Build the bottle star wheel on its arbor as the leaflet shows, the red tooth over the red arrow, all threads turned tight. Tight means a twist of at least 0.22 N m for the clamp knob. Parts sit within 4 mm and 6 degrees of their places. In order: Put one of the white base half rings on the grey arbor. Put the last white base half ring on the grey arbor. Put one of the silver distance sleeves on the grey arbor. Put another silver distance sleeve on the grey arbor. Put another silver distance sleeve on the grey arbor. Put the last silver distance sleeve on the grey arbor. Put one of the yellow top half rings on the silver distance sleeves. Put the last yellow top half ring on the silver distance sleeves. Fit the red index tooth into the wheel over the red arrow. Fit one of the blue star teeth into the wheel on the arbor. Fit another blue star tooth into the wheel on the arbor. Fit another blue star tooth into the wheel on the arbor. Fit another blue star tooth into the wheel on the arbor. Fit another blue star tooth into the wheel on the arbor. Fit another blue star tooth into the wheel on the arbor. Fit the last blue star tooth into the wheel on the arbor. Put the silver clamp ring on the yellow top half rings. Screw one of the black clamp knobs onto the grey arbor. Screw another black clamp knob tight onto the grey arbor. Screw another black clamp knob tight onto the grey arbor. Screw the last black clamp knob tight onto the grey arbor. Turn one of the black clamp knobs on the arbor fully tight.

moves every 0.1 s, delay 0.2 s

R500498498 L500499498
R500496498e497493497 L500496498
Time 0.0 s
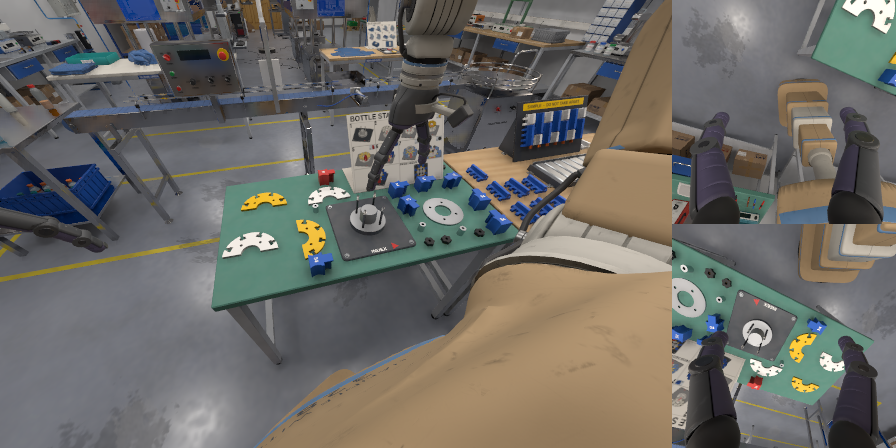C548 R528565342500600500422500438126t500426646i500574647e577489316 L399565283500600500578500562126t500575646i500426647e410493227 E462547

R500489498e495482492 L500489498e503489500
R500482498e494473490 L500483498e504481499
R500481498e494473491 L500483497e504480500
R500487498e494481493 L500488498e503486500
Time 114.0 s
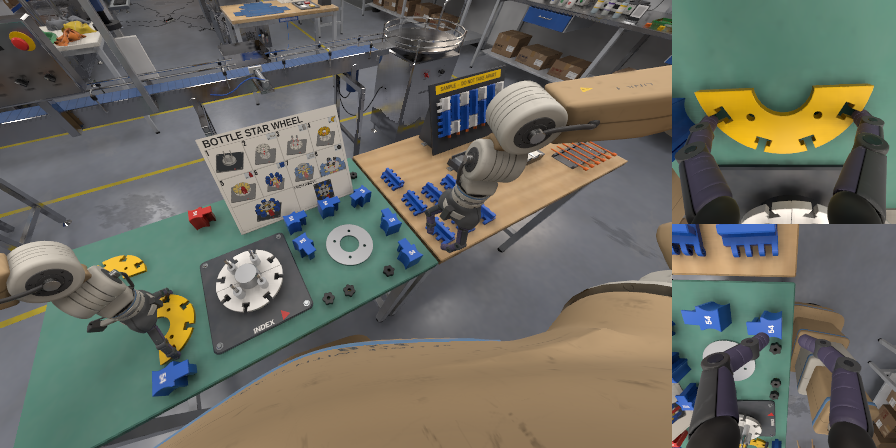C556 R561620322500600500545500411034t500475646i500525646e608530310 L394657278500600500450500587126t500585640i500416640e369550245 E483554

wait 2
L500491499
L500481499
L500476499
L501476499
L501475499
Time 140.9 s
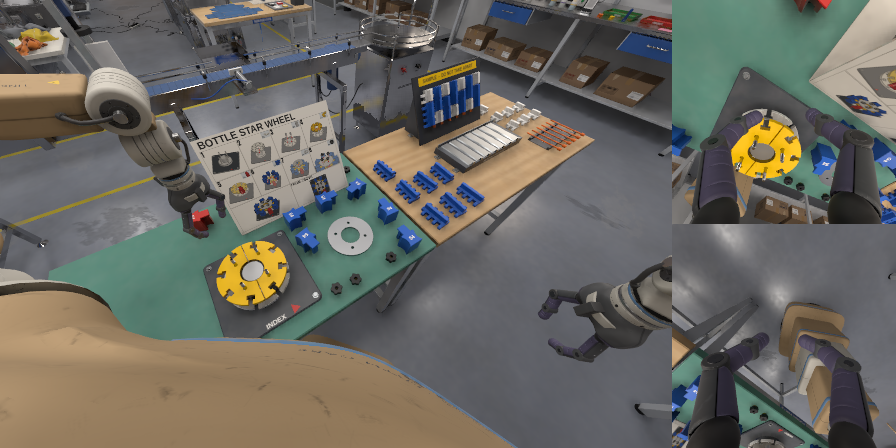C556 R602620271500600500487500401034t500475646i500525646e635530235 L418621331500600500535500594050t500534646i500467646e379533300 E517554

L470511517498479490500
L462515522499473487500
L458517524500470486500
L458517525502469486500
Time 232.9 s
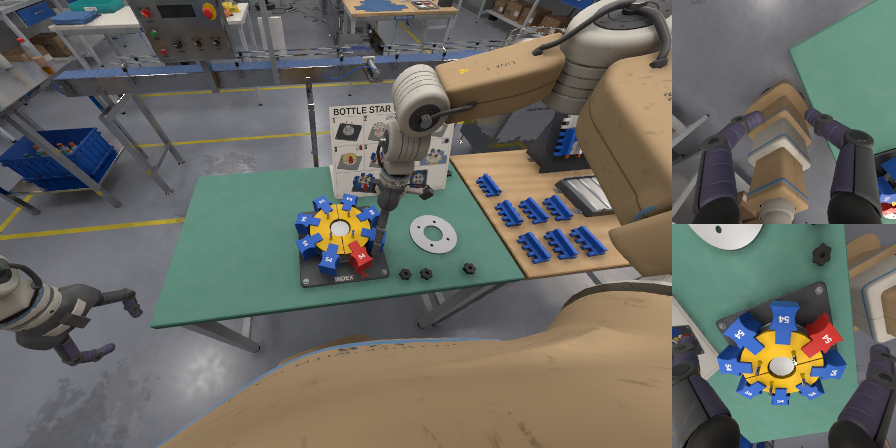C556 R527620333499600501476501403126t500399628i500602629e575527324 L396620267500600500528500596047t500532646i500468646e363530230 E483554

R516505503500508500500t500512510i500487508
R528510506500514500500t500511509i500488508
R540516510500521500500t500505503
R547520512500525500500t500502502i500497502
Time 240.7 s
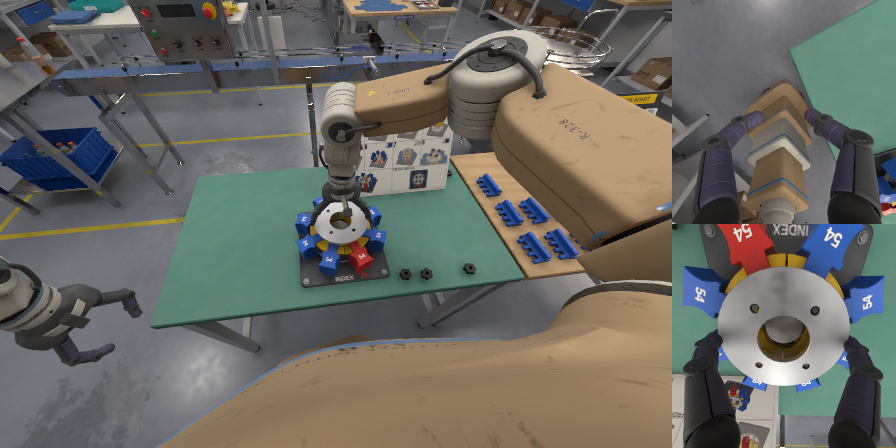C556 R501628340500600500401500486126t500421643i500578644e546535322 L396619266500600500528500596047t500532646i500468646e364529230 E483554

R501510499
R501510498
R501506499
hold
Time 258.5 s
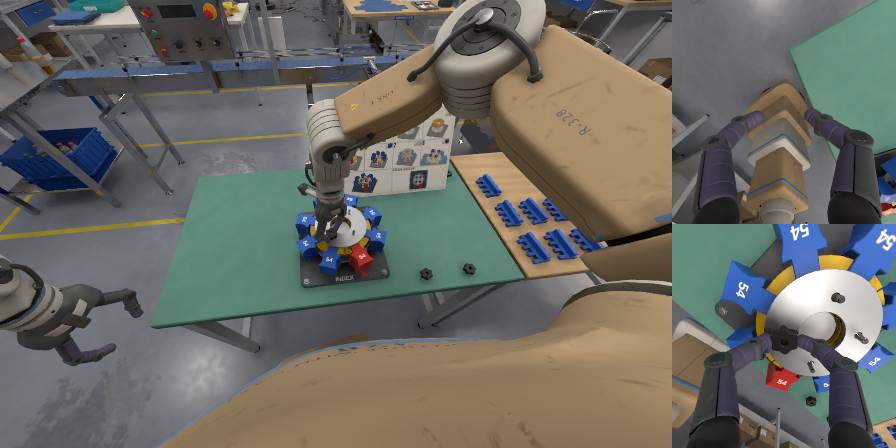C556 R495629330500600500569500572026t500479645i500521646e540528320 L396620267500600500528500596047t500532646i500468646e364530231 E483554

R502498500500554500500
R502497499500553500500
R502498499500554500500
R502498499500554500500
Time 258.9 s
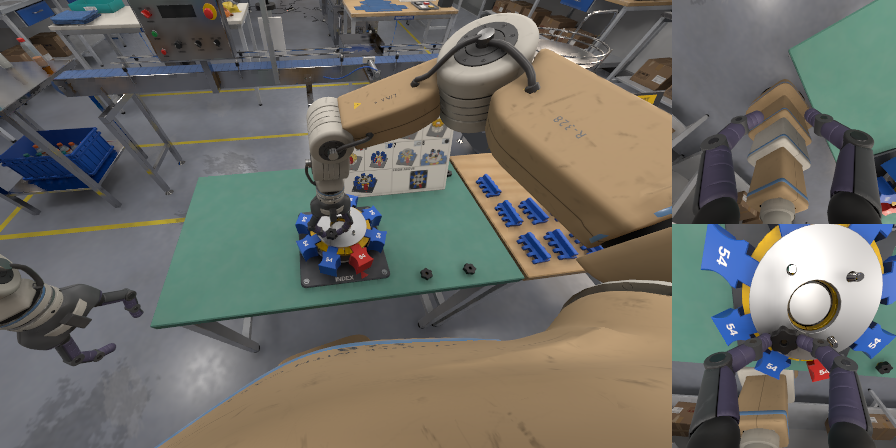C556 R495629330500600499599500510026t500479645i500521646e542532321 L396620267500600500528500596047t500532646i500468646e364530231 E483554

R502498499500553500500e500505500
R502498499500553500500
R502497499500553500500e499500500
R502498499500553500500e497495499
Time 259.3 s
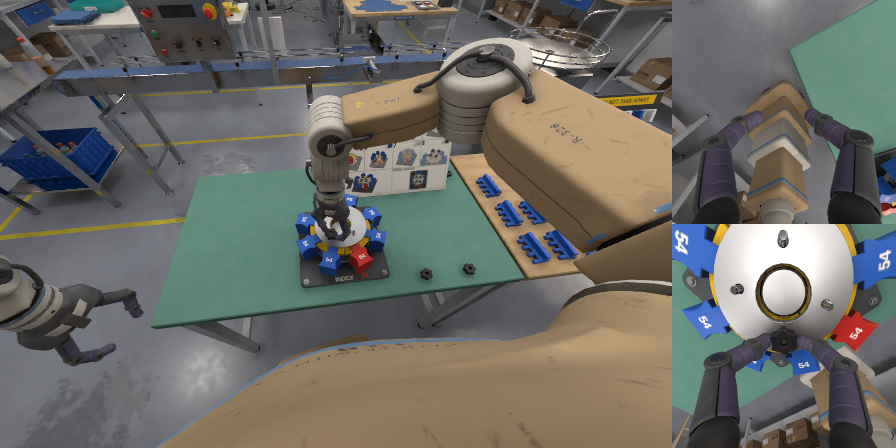C556 R495629330500600500576500436026t500479645i500521646e543536321 L396620266500600500528500596047t500532646i500468646e364530230 E483554

R502498499500554500500
R502497499500554500500e498499500
R502498499500554500500
R502498499500553500500e498499500
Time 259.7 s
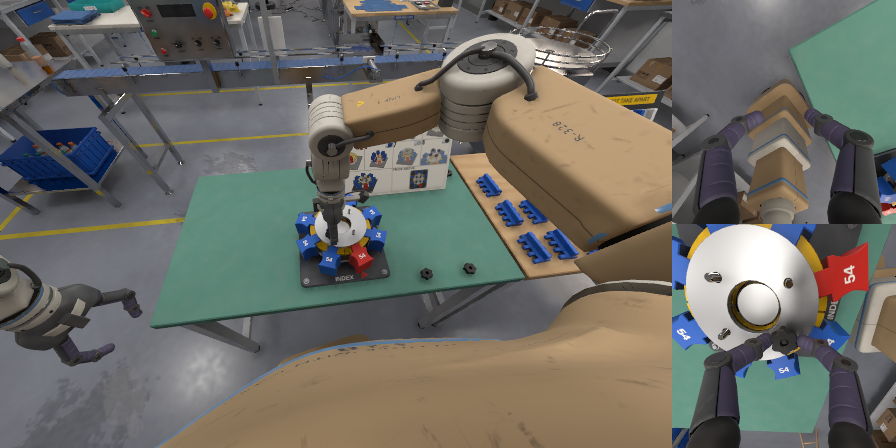C556 R495629330500600500508500400025t500479645i500521646e544536322 L396619266500600500528500596047t500532646i500468646e364529230 E483554

R502498499500553500500e497498500
R502498499500554500500e498500499
R501498500500553500500e496498499
R502498500500554500500
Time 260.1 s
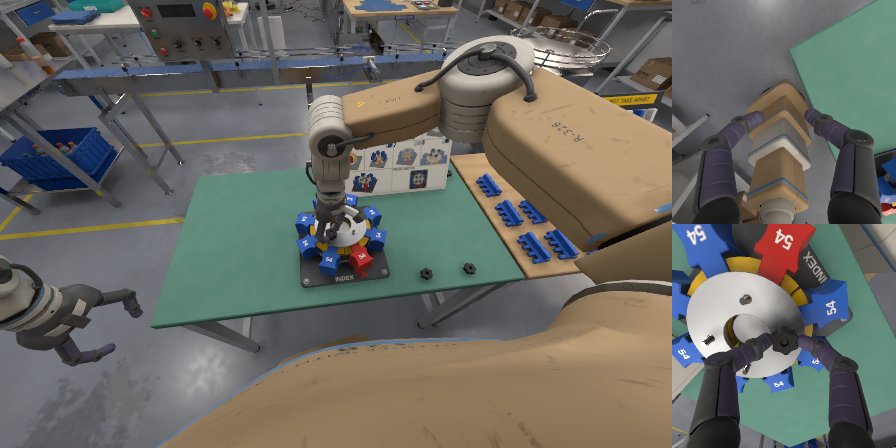C556 R495629330500600500433500426025t500480645i500522646e543536322 L396620266500600500528500596047t500532646i500468646e364530230 E483554

R502497500500553500500e498499500
R502498500500554500500e497497499
R502498500500554500500e498499499
R502498500500553500500e498500500
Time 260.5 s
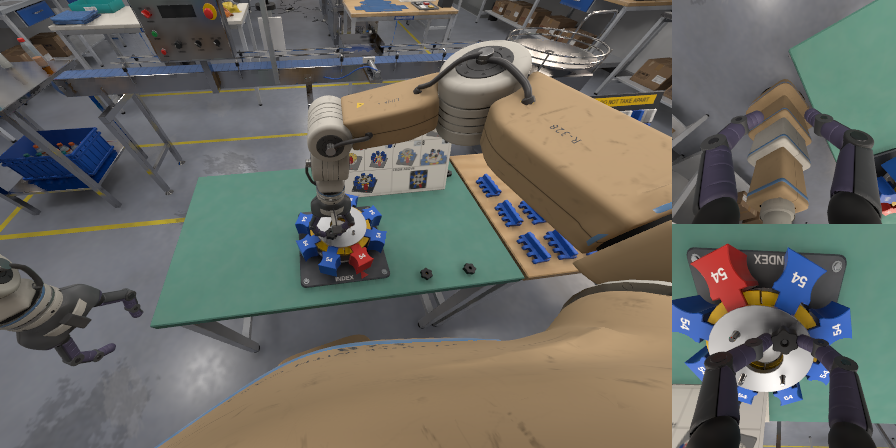C556 R495629330500600500400500495025t500480645i500522646e543537322 L396620267500600500528500596047t500532646i500468646e364530231 E483554

R502498500500554500500e498500499
R502498500500551500500t500524489i500463481
R502497500501532500500t500509497i500486496
R502498500t500499500i500501500
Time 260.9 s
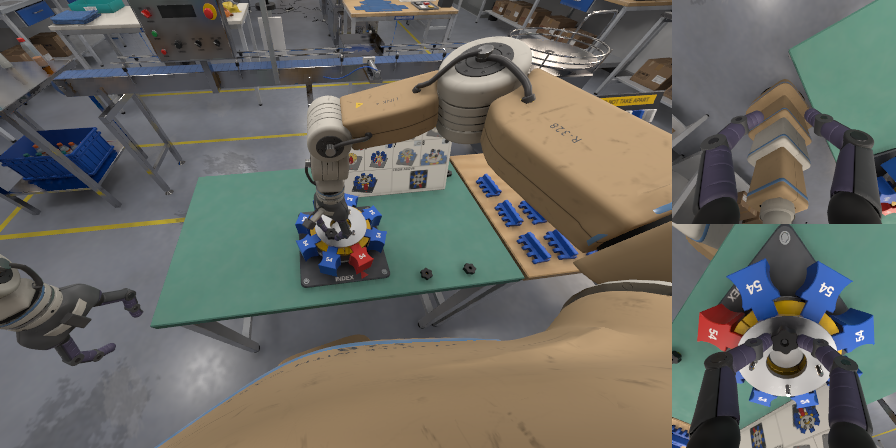C556 R495629330500600500427500568025t500480645i500521646e543536321 L396620267500600500528500596047t500532646i500468646e364530231 E483554

R502498500500496500500t500497500i500503500
R502498500500486500500t500497500i500504500
R501499500500470500500
R501499499500455500500e495491498
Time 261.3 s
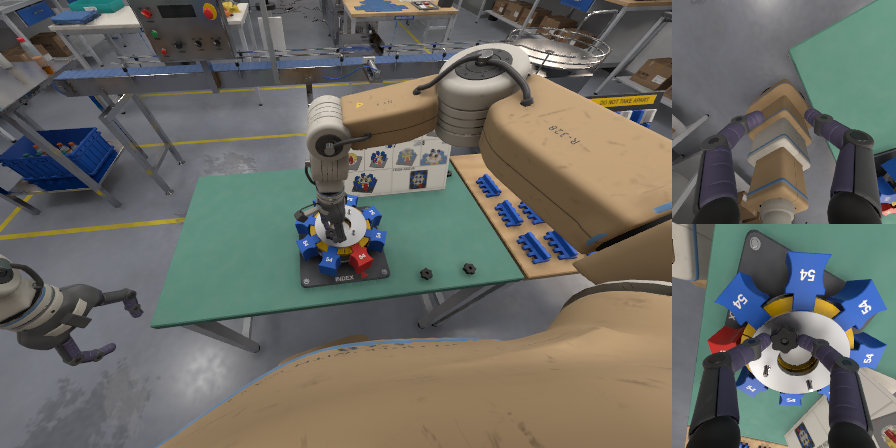C556 R495629330500600500447500585030t500477645i500524646e543538322 L396620267500600500528500596047t500532646i500468646e364530231 E483554

R501499498500448500500
R501498498500446500500t500498500i500501500
R502498499500446500500i500502500e494487497
R502499499500447500500t500498500
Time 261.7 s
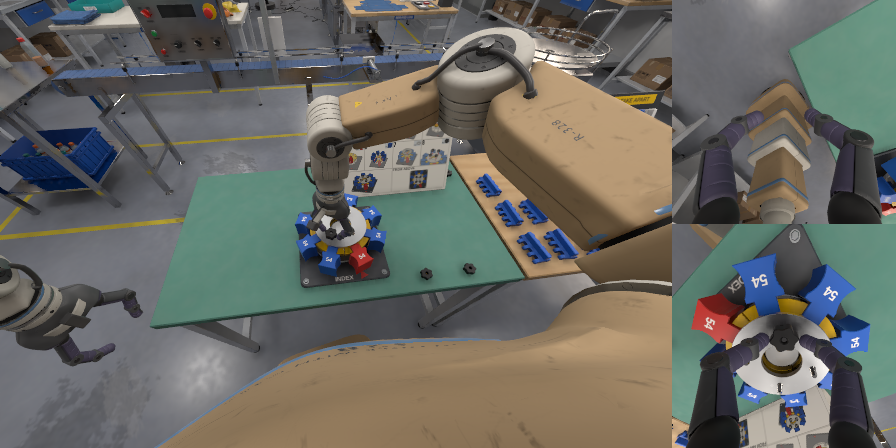C556 R495629330500600500405500531035t500475645i500526646e542533321 L396620266500600500528500596047t500532646i500468646e364529230 E483554

R501499499500447500500
R502499499500446500500
R502498499500446500500t500499500
R501498499500446500500e497496498
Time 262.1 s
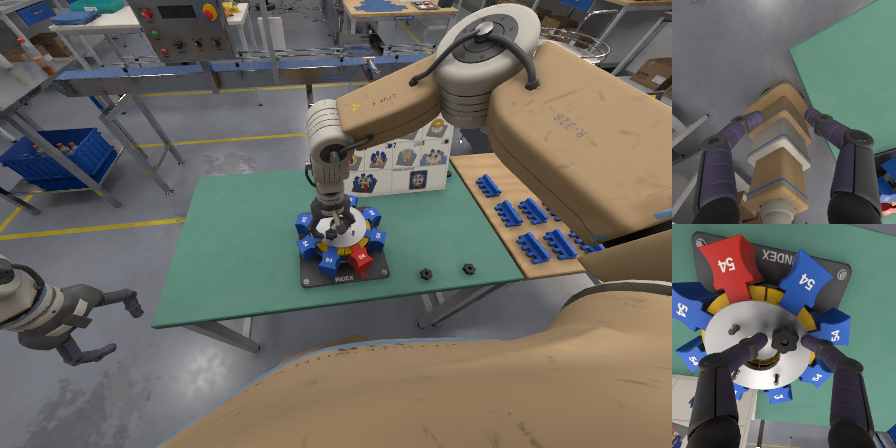C556 R495629330500600501411500454039t500472645i500528646e540528320 L396620267500600500528500596047t500532646i500468646e364530231 E483554

R501499499500446500500
R501499499500447500500e500500500
R501498499500446500500
R502499500500446500500e499502500
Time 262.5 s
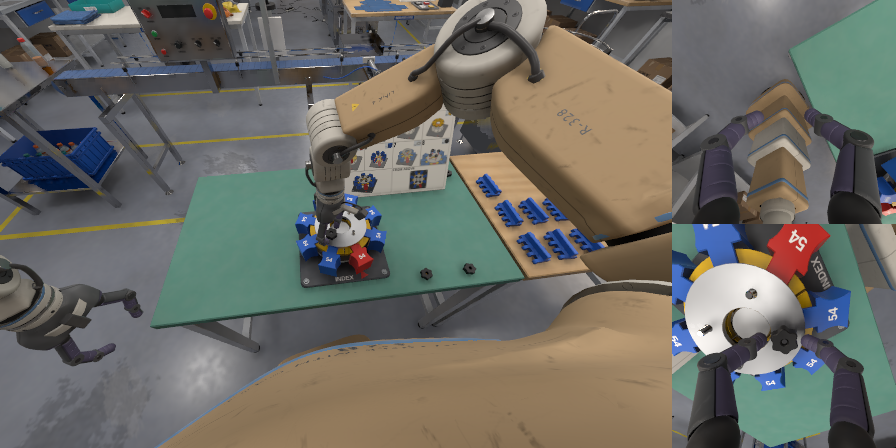C556 R495629330500600500462500407039t500472645i500528646e539526319 L396620267500600500528500596047t500532646i500468646e364530230 E483554

R502499499500447500500e501504501
R502499499500447500500
R501498499500447500500e497500499
R501498499500446500500e500504501
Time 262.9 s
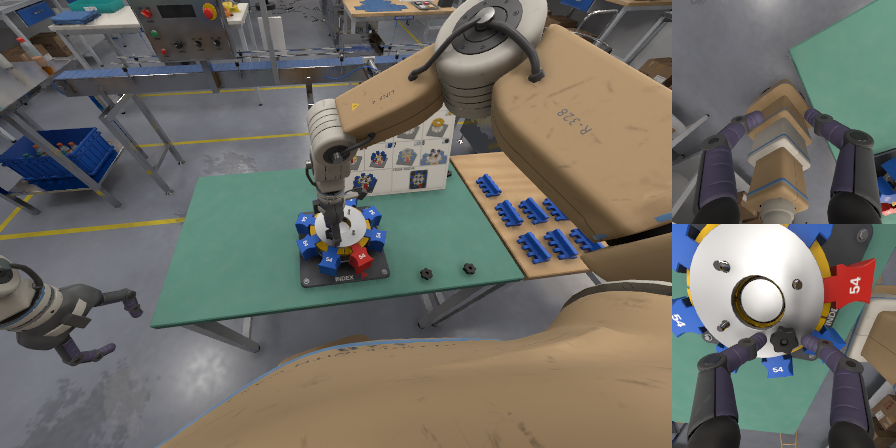C556 R495629330500600500541500409039t500472645i500528646e539526319 L396620267500600500528500596047t500532646i500468646e364530230 E483554

R502499499500446500500
R502499500500446500500e497501499
R501499499500446500500e499503500
R501499499500447501500
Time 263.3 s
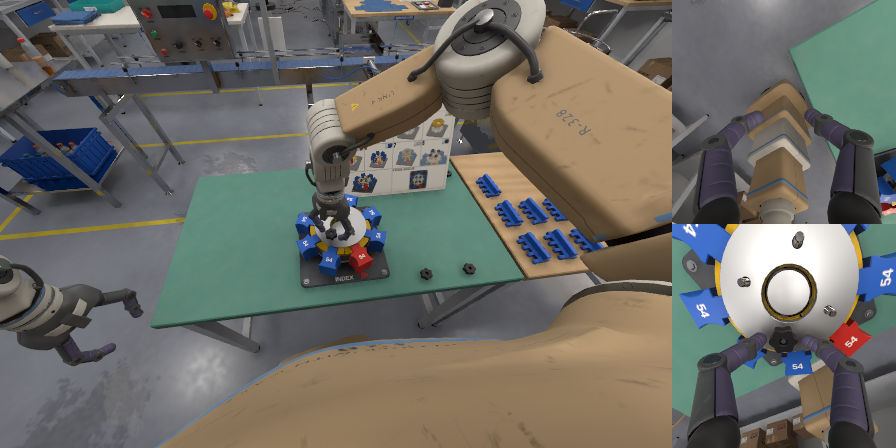C556 R495629330500600500594500465039t500472645i500528646e539526319 L396620267500600500528500596047t500532646i500468646e364530231 E483554

R501498499500446501500e500500500
R502498499500446500500e500504501
R502499499500447500500
R501499500500450500500t500505500i500495500
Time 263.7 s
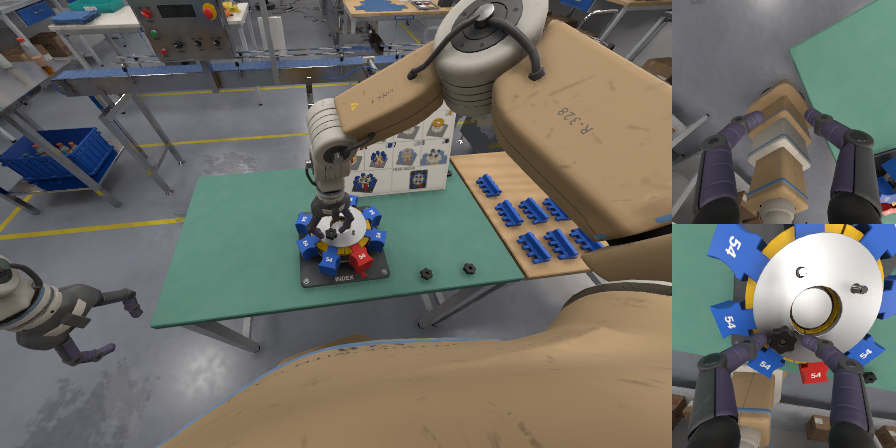C556 R495629330500600500590500544040t500472645i500528646e539526319 L396620267500600500528500596047t500532646i500468646e364530230 E483554

R501499499500465500500t500511500i500489500
R502499498500484500500
Rt500506499i500489497
R502499500t500517492i500472487
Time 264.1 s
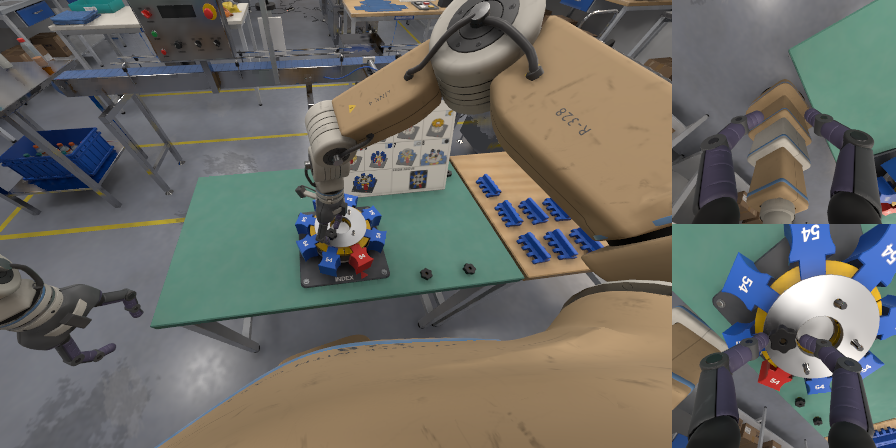C556 R495629330501600500542500591031t500476645i500524646e537524318 L396620267500600500528500596047t500532646i500468646e364530231 E483554

R502499500500500501500t500529484i500457473
Rt500531483i500456472
Rt500533483i500455472
R502498499500504500500
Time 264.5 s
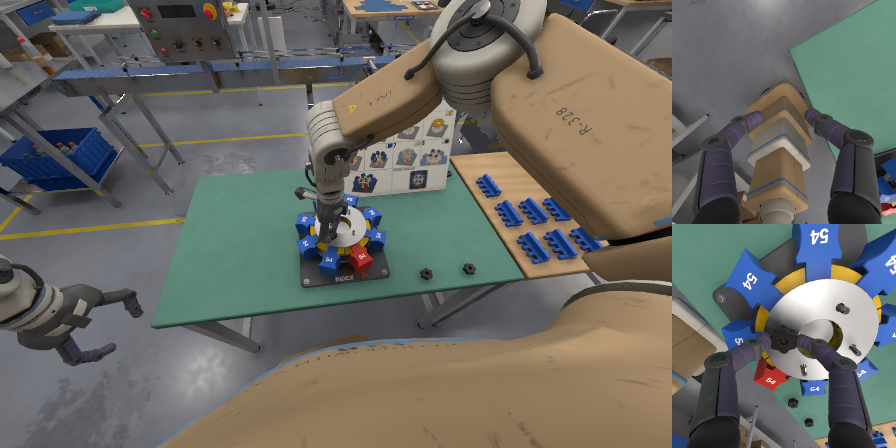C556 R495629330500600500538500593025t500479645i500520646e537524318 L396620267500600500528500596047t500532646i500468646e364530231 E483554

R502498500500523500500
R502498500500543500500
R502498499500552500500
R502498499500555500500
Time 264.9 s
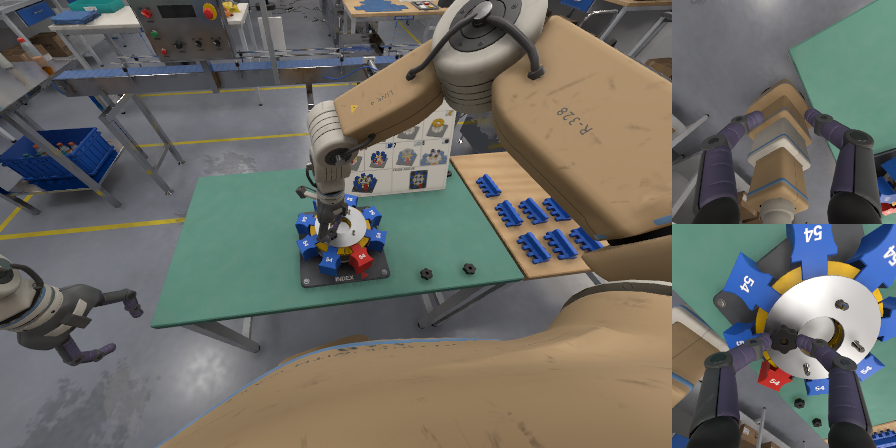C556 R495629330500600500551500586024t500479645i500520645e538525318 L396620267500600500528500596047t500532646i500468646e364530231 E483554

R502498499500554500500
R502498499500555499500
R502498499500554499500
R502498499500556500500
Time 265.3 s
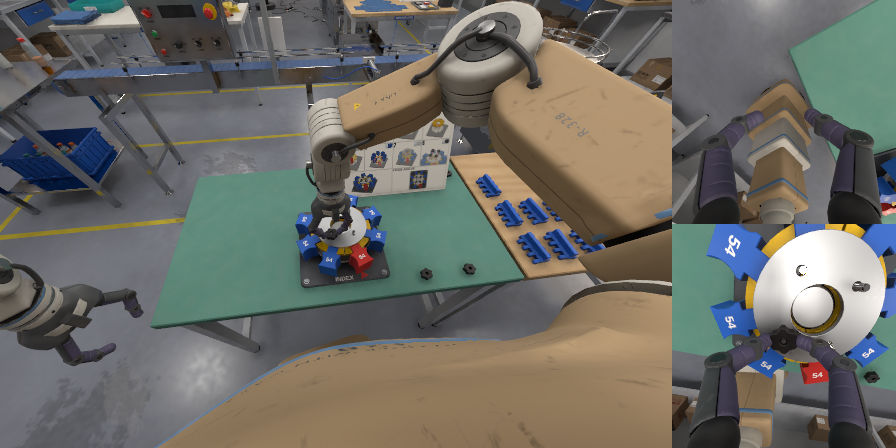C556 R495629330500600500597500523024t500479645i500520645e541530320 L396620267500600500528500596047t500532646i500468646e364530231 E483554

R502498499500555500500
R502498499500555500500e501509501
R502498499500555500500e500505500
R502498499500555500500e498498499
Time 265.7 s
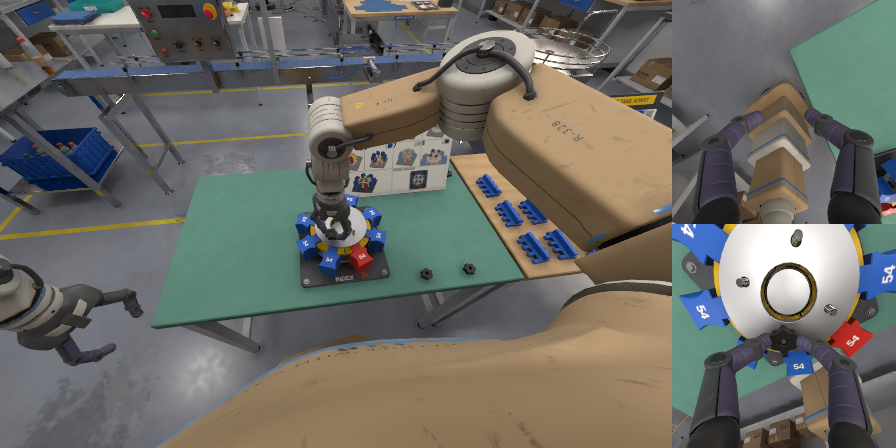C556 R495629330500600499584500445024t500479645i500520646e543536321 L396620267500600500528500596047t500532646i500468646e364530231 E483554

R502498499500554500500
R502498499500555499500e496501499
R502498499500554500500e498500499
R502498499500555500500e498499499
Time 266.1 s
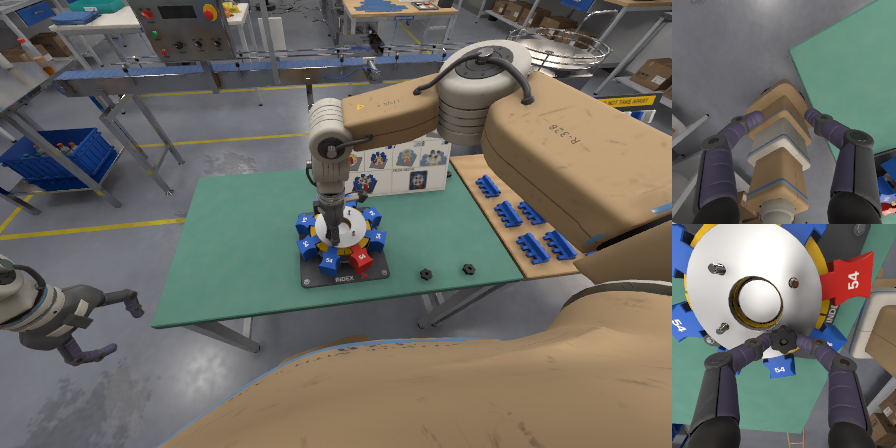C556 R495630330499600500516500401024t500479645i500520646e544538322 L396621267500600500528500596047t500532646i500468646e364530231 E483554

R502498499500554500500e497499500
R502498499500555500500e498502499
R502498499500555500500e497498500
R502498499500555500500
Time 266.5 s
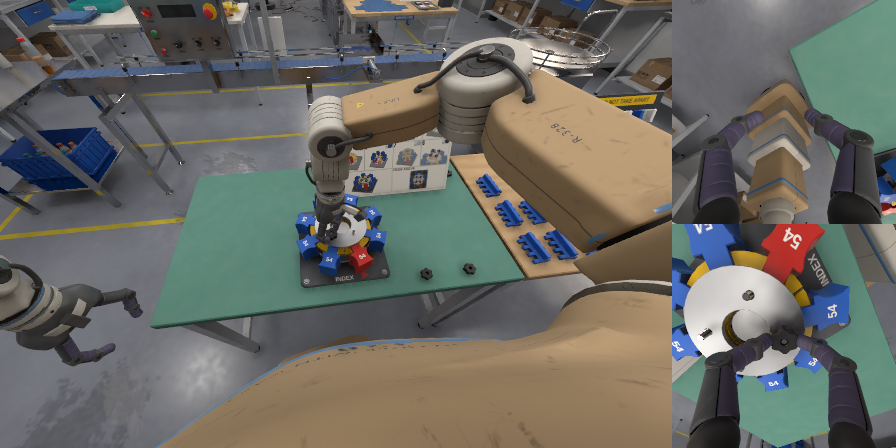C556 R495629330500600500440500420024t500480645i500521646e543537321 L396620267500600500528500596047t500532646i500468646e364530230 E483554

R501498499500555500500e497500498
R501498500500554500500e496499499
R502498500500556500500e497498500
R502498500500555500500e497497499
